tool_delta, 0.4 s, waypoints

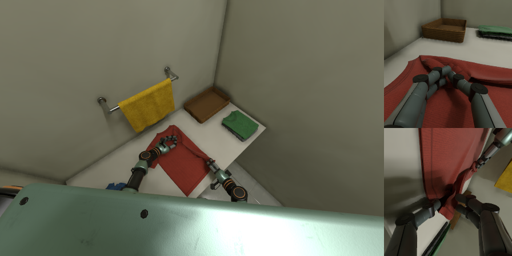R 115 750 236, -40 46 79, -53 -82 21, 28, tips 0 -23 145, 12 22 146, -12 22 146. L -117 757 404, 55 39 74, 80 0 -60, 0, tips 0 7 147, 12 -2 148, -12 -6 147. Base. Head 5 57. Camera 790, 0 84 54, 100 0 0

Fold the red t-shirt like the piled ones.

R497498472500500500501t500500500i500500500m500500500 Lt500483492i500513494m500513494 B500500500
